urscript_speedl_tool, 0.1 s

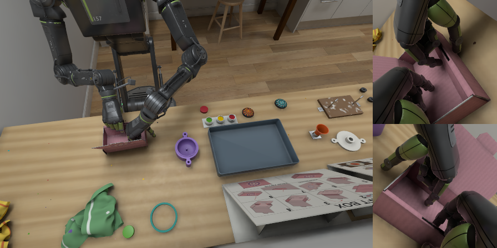R -281 729 414, 3 99 -16, 23 -16 -96, 12, tips 15 28 123, 15 67 125, 6 44 70, -10 40 62, -21 39 56. L -196 731 366, 8 99 -13, 98 -5 21, 63, tips 15 9 124, 16 -95 127, 6 -43 74, -10 -40 66, -24 -38 60. Base. Camera 749, 0 86 51, 100 0 0

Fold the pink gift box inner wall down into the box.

speedl(in_tool([-0.001, -0.002, -0.006, -0.53, -0.01, 0.01]), a=5) # right
rq_move(255) # right
set_thumb([0.000, 0.015, -0.005]) # right
set_index([0.005, -0.014, -0.004]) # right
set_middle([0.000, 0.000, 0.000]) # right
set_ring([0.000, 0.000, 0.000]) # right
set_little([0.000, 0.000, 0.000]) # right
speedl(in_tool([0.000, 0.000, 0.000, 0.00, 0.00, 0.00]), a=5) # left
rq_move(95) # left
set_thumb([0.000, 0.000, 0.000]) # left
set_index([-0.005, -0.012, -0.001]) # left
set_middle([0.000, 0.000, 0.000]) # left
set_ring([0.000, 0.000, 0.000]) # left
set_little([-0.012, 0.002, 0.010]) # left
set_base([0.000, 0.000, 0.00])
